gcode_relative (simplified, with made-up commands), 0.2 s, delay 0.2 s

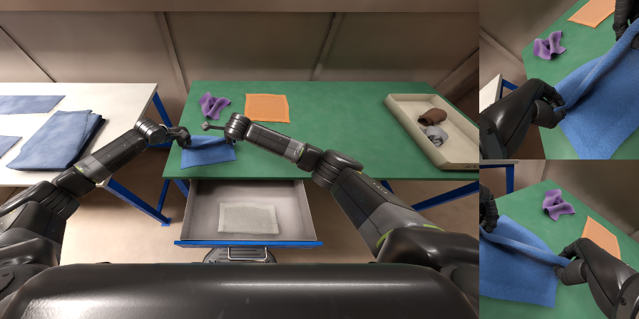R 543 51 871, 0 14 -99, 100 2 0, 0, tips 16 45 122, 19 61 125, 4 60 125, -12 54 122, -28 56 109. L 546 244 843, -1 -10 -99, -99 15 0, 7, tips 15 -38 123, 21 -59 125, 4 -60 125, -12 -60 122, -28 -62 110. Base. Head 0 54. Camera 73 2 1414, 57 0 -82, 0 -100 0

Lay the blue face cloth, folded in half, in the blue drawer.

T1 G91 G1 X0.0 Y0.0 Z0.0 A0.0 B0.0 C0.0 S0.0
T2 G91 G1 X-2.2 Y0.9 Z0.4 A-0.1 B-0.6 C0.0 S35.9
T2 M100 (thumb) 0.0 3.0 -0.2
T2 M100 (index) -0.1 -5.4 0.1
T2 M100 (middle) 0.0 -5.0 -0.1
T2 M100 (ring) 0.0 -4.1 0.0
T2 M100 (little) -0.5 -6.5 0.0
